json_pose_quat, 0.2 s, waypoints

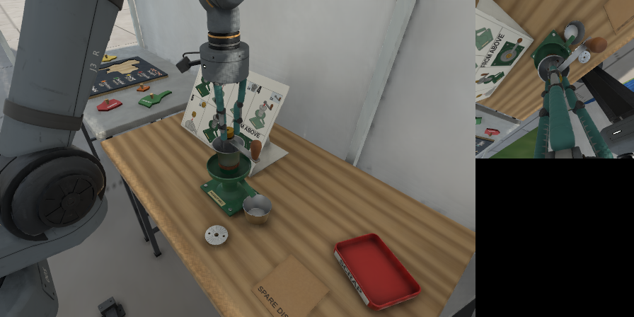R 579 101 225, 0 0 -100, -2 -100 0, 29. Base. Camera 252 -338 573, 49 60 -63, 77 -64 -1
{"arm": {"position": [0.579, 0.101, 0.225], "rotation": [0.000, -1.000, 0.012, 0.001], "gripper": 0.029}, "base": [0.000, 0.000, 0.000]}

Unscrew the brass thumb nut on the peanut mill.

{"arm": {"position": [0.581, 0.101, 0.224], "rotation": [0.002, -0.969, -0.248, -0.002], "gripper": 0.018}}
